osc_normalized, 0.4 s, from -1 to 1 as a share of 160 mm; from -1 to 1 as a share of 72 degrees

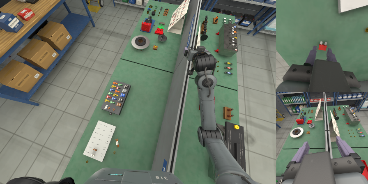R 684 -314 511, 85 -19 -49, -16 -98 9, 94. L -141 213 41, 0 0 -100, 77 -63 0, 37. Base. Camera 216 3 973, 36 2 -93, 6 -100 0

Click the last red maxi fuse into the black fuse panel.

[0.000, 0.000, 0.000, 0.000, 0.000, 0.000, -1.00, 0.007, -0.008, -0.059, 0.000, 0.000, -0.011, 0.22, 0.000, 0.000, 0.000]
